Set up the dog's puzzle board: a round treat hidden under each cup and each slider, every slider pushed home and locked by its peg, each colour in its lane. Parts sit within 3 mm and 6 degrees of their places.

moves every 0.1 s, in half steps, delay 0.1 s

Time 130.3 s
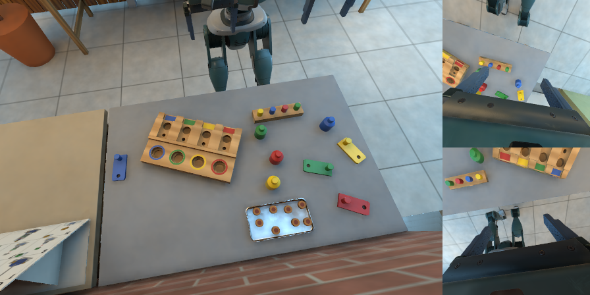C567 R490605388500600500402500478110e421564414 L572602396500600500598500522110e629564442

hold
B503499496
B509497485
B518493469
B527489455
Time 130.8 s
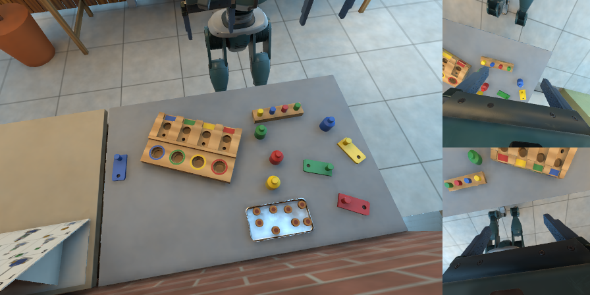C567 R489604388500600499402500480110e420564414 L571602394500600499598500520110e628564439

B534486443
B539484434
B542482427
B543481426
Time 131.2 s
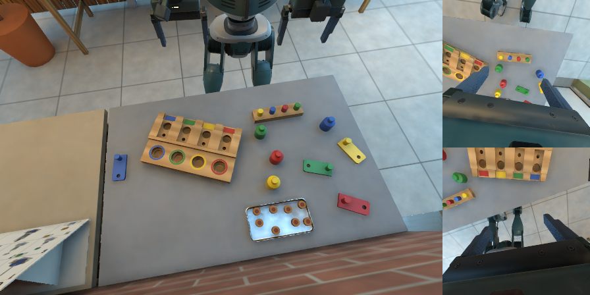C567 R467605379500600500400500498110e406564417 L549602370500600500600500502110e616564409

B542482427
B539483432
B535485440
B529488451
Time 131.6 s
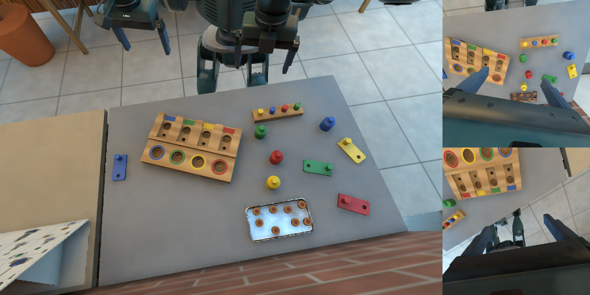C567 R441605373500600500402500519110e390564424 L520602348500600500598500481110e593564371

B520492465
B511496480
hold
hold
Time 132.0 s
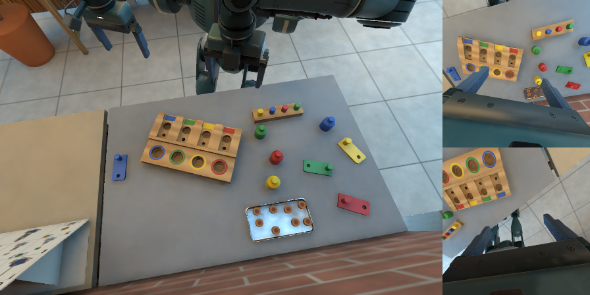C567 R429605373500600500404500528110e381564429 L505602340500600500596500472110e577564354

hold
hold
hold
L513516483500490500460
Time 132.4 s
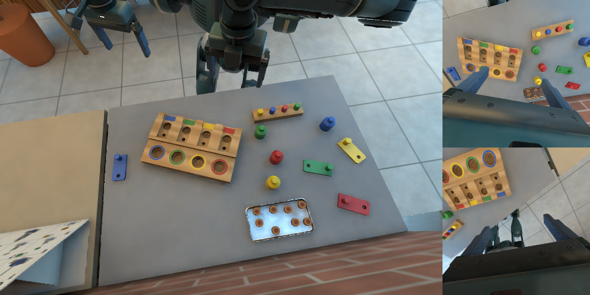C567 R430605373500600500404500528110e382564429 L506602341500600500596500472110e578564354

L530534465500480500460
L544552450500472500460
L550560439500466500460
L553562436500462500460
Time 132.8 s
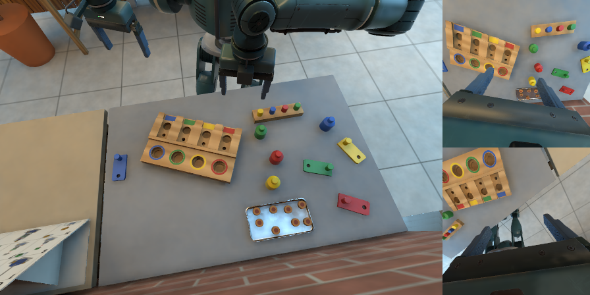C567 R430605373500600500404500528110e382564429 L513610333500600499599500487086e582568354

L554564434500462500460
L554564434500462500460e532532502
L554564434500462500500e527526504
L555562436500464500500
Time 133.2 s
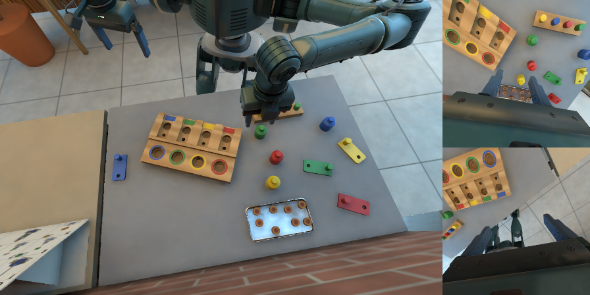C567 R430605373500600500404500528110e381564429 L524624319500600500599500515050e589575353

L555562436498464501500
L554564434498462501500
L554564434500462500500
L553564436500464500500
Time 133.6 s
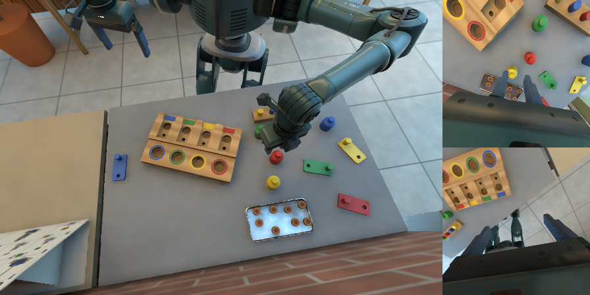C567 R430605373500600500404500528110e382564429 L536637305500600500591500541033e593582353

L554564434498464501500
L554564434498462501500
L554564434500462500500
L553564436500464500500
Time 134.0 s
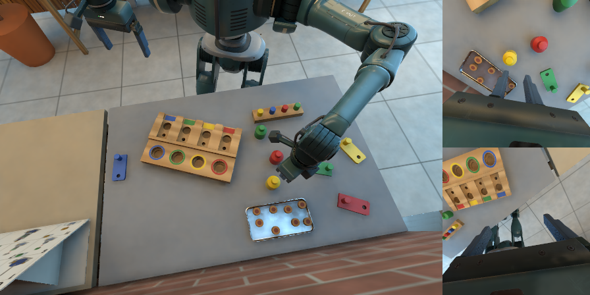C567 R430605373500600500404500528110e382564429 L548651292500600500576500565033e593589351

L551564437500464500500
L549564438498466501500
L544562441498468501500
L534550455497476499500
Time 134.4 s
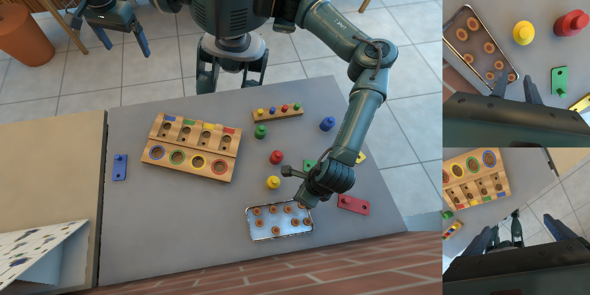C567 R430605373500600500404500528110e382564429 L559665279500600501557500582033e588596347

L520536472499484498500
L506520487
L501510496498498501500
L499504498
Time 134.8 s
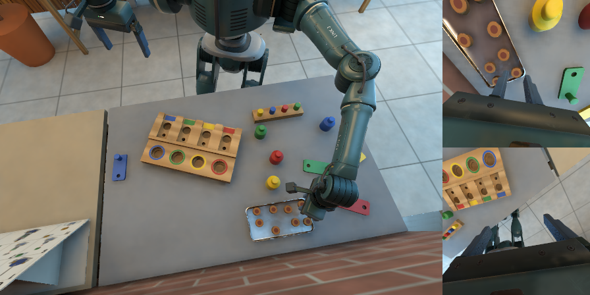C567 R430605373500600500404500528110e382564429 L563671274500600501549499587033e582602345

hold
hold
L498500501
hold
